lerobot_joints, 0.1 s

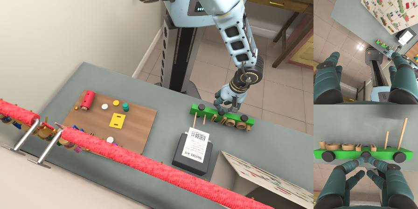R joints 126 -8 -146 96 145 -39 174, 425 -9 872, -2 2 -100, -48 -88 -1, 5, tips 19 -10 130, 19 11 130, -19 10 131, -19 -10 131. L joints 139 11 -139 41 -35 108 -73, 536 207 1262, 0 0 -100, 0 -100 0, 112, tips 19 66 131, 19 -66 131, -19 -66 131, -19 66 131. Torso joints 685. Base. Camera 694 -369 1463, -49 14 -86, 23 97 3
{"right_j1.pos": 125.9, "right_j2.pos": -8.1, "right_j3.pos": -146.2, "right_j4.pos": 95.6, "right_j5.pos": 145.4, "right_j6.pos": -39.1, "right_j7.pos": 174.0, "right_grip.pos": 4, "right_thumb_x.pos": 18.6, "right_thumb_y.pos": -9.6, "right_thumb_z.pos": 130.4, "right_index_x.pos": 18.6, "right_index_y.pos": 11.4, "right_index_z.pos": 130.2, "right_middle_x.pos": -18.6, "right_middle_y.pos": 9.6, "right_middle_z.pos": 130.8, "right_ring_x.pos": -18.6, "right_ring_y.pos": -9.6, "right_ring_z.pos": 130.8, "left_j1.pos": 139.4, "left_j2.pos": 11.4, "left_j3.pos": -138.7, "left_j4.pos": 40.7, "left_j5.pos": -34.7, "left_j6.pos": 108.0, "left_j7.pos": -73.3, "left_grip.pos": 100, "left_thumb_x.pos": 18.6, "left_thumb_y.pos": 66.1, "left_thumb_z.pos": 131.0, "left_index_x.pos": 18.6, "left_index_y.pos": -66.1, "left_index_z.pos": 131.0, "left_middle_x.pos": -18.6, "left_middle_y.pos": -66.1, "left_middle_z.pos": 131.0, "left_ring_x.pos": -18.6, "left_ring_y.pos": 66.1, "left_ring_z.pos": 131.0, "t1.pos": 684.7, "forward.pos": 0.0, "left.pos": 0.0, "turn_left.pos": 0.0}

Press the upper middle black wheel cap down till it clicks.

{"right_j1.pos": 125.1, "right_j2.pos": -6.6, "right_j3.pos": -145.5, "right_j4.pos": 95.2, "right_j5.pos": 145.9, "right_j6.pos": -40.5, "right_j7.pos": 172.6, "right_grip.pos": 2, "right_thumb_x.pos": 18.5, "right_thumb_y.pos": -10.5, "right_thumb_z.pos": 131.5, "right_index_x.pos": 18.6, "right_index_y.pos": 8.4, "right_index_z.pos": 132.2, "right_middle_x.pos": -18.6, "right_middle_y.pos": 9.9, "right_middle_z.pos": 130.9, "right_ring_x.pos": -18.6, "right_ring_y.pos": -10.0, "right_ring_z.pos": 130.9, "left_j1.pos": 138.9, "left_j2.pos": 10.9, "left_j3.pos": -138.7, "left_j4.pos": 39.4, "left_j5.pos": -34.7, "left_j6.pos": 108.6, "left_j7.pos": -73.7, "left_grip.pos": 100, "left_thumb_x.pos": 18.6, "left_thumb_y.pos": 66.1, "left_thumb_z.pos": 131.0, "left_index_x.pos": 18.6, "left_index_y.pos": -66.1, "left_index_z.pos": 131.0, "left_middle_x.pos": -18.6, "left_middle_y.pos": -66.1, "left_middle_z.pos": 131.0, "left_ring_x.pos": -18.6, "left_ring_y.pos": 66.1, "left_ring_z.pos": 131.0, "t1.pos": 683.6, "forward.pos": -0.1, "left.pos": 0.1, "turn_left.pos": 0.0}
